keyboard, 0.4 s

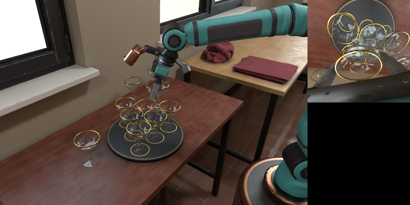R 5 453 855, -29 95 6, -20 0 -98, 106. Camera 1428, -1 52 86, 100 1 0

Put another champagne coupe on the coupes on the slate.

> a2 r33 s1 z4
